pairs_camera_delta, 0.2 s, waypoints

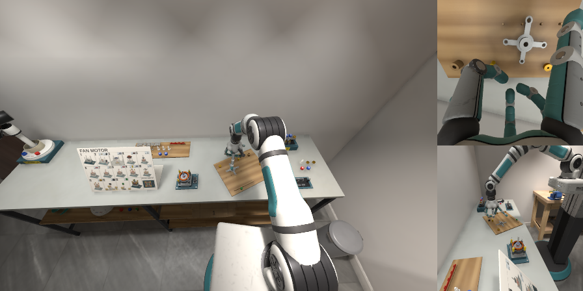R 104 69 1080, 0 65 76, -89 -35 29, 22, tips 0 -19 132, 110 -36 132, 11 16 133, -11 15 133, -108 -35 133. Base. Camera 1808, 0 -65 -76

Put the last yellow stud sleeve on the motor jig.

position x=+30 y=+5 z=+22 rotation rx=+0.1 ry=+1.6 rz=+1.7 grip=-1 thumb thumb_x=+0 thumb_y=+1 thumb_z=+0 index index_x=+4 index_y=-1 index_z=-4 middle middle_x=+0 middle_y=+0 middle_z=+0 ring ring_x=+0 ring_y=+0 ring_z=+0 little little_x=-4 little_y=-1 little_z=-4 | base forward=+0 left=+0 turn_left=+0.0
